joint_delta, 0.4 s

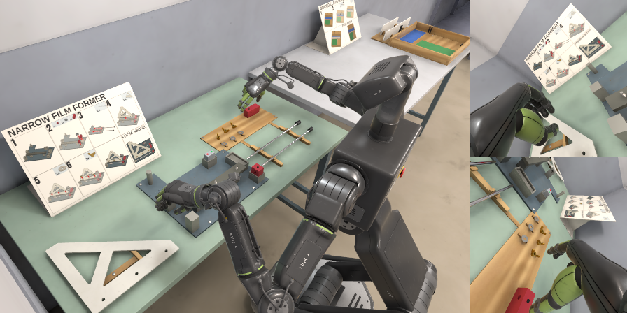R joints 66 41 -48 69 91 -72 -71, 621 -249 105, 36 -2 -93, 15 99 4, 96, tips 15 -9 124, 24 102 125, 6 102 125, -10 40 66, -21 39 60. L joints -5 57 37 130 51 -81 14, 415 450 190, 33 18 -93, -94 -3 -34, 18, tips 15 -30 124, 21 -63 125, 4 -63 126, -12 -64 122, -28 -66 110. Torso joints 365. Base. Camera -91 891 980, 42 -62 -67, -80 -59 5

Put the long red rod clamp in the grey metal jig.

R483513513423503499405499t500500500i500500500m500500500r500500500l500500499 L500500500500500500500499t500500500i500500500m500499499r500500500l500500500 B500500500
